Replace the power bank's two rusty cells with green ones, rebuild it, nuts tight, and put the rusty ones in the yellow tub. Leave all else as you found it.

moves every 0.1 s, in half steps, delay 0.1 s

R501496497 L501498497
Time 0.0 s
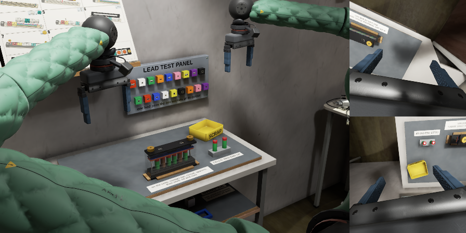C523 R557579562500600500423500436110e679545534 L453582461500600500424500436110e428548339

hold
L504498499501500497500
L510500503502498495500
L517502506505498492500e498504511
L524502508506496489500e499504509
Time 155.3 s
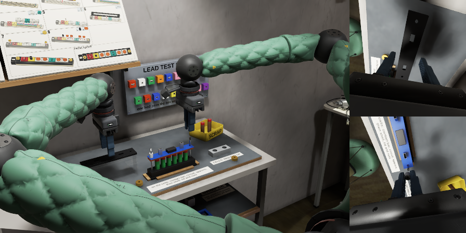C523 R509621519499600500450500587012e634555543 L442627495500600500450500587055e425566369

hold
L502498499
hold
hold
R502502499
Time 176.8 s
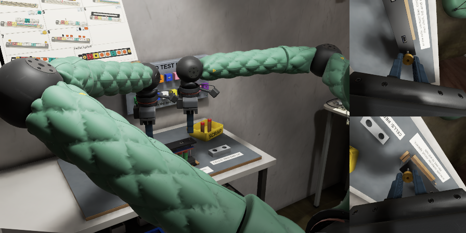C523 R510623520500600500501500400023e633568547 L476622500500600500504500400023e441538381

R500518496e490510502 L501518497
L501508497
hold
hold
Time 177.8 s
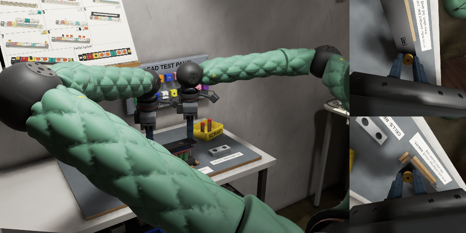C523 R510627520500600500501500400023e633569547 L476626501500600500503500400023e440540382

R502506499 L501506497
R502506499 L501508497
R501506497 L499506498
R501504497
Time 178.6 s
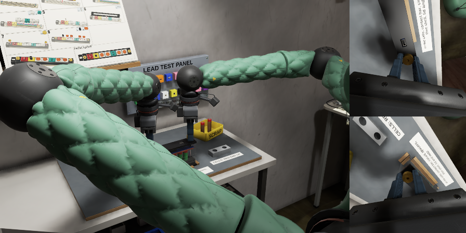C523 R510629520500600500501500400023e633571548 L476629501500600500503500400023e440540383

R499498498500590500500e490492497 L501498497500592500500e483542511
R499498498500608500500 L499498498500608500500
R499498498502610499500e490486495 L501498497500608500500e483546513
R499498498502612499500 L501498497500610500500
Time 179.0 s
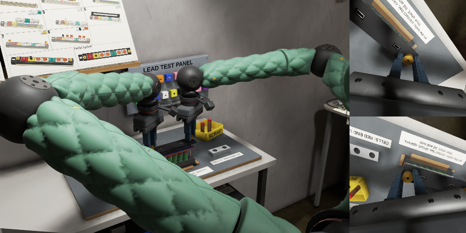C523 R510629520500600500442500419023e633569547 L476629501500600500444500417023e437545383

R499498498500610500500e489484494 L501498497500610500500e485544512
R499498498500610500500 L501498497500610500500
R499498498500612500500e489482494 L501498497500612500500e488540513
R499498498502610499500 L501498497500610500500
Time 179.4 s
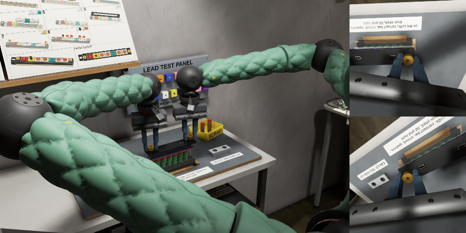C523 R510630519500600500401500487023e633564546 L476629501500600500401500484023e434553383

R499498498502610499500e487482494 L501498497500610500500e492536512
R499498498500612500500 L501498497500612500500
R499498498501610502500e488480492 L500498496500610500500e492534512
R500498500500610500500 L500500496500610500500
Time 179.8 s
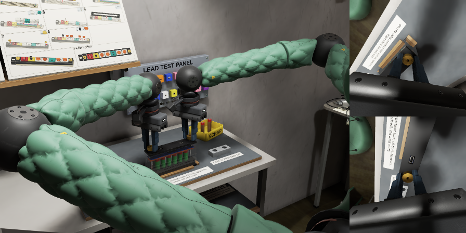C523 R510630520500600500422500563023e633559544 L477629501500600500421500561023e431559383

R500498500500612500500e486478491 L500500496500612500500e494532511
R500498500502612499500 L499500496500612500500
R500498500502612499500e485476489 L499498496500612500500e495532510
R500498500500612500500 L499498496500612500500
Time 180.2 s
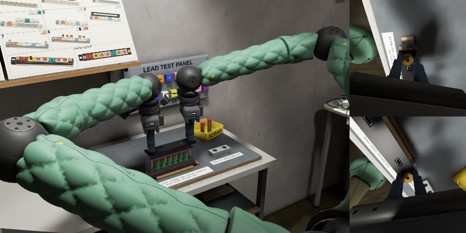C523 R509630520500600500493500600023e632552542 L477629500500600500490500600023e429565383

R500498500500610500500e484474487 L499500496501610502500e495528510
R502498499502610499500 L499500496501610502500
R502498499502610499500 L499498496500610500500e495530510
R502498499500612500500 L499498498500610500500e498526511
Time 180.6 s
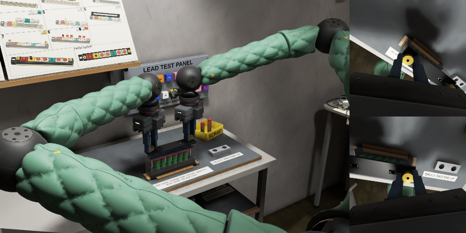C523 R509630520500600500567500574023e632545539 L477629500500600500566500576023e428570383

R502498499500610500500 L499498498500610500500
R501498497500612500500e478468481 L499500498500612500500e498526511
R501498497500604500510 L499500498500604500510
R501498497502568499500 L499500498500568500500
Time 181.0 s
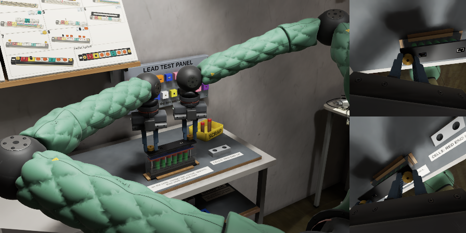C523 R510630520500600500600500502023e631538535 L476629500500600500600500504023e427574384

hold
hold
hold
hold
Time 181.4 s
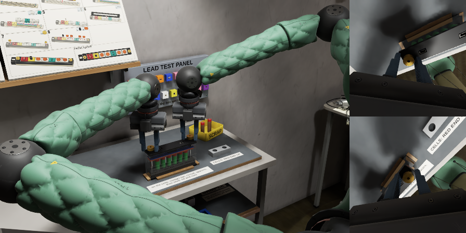C523 R509630520500600501598500482033e629534533 L476630500500600500599500485033e427576384

hold
hold
R502498499 L502496499
L504496499
hold
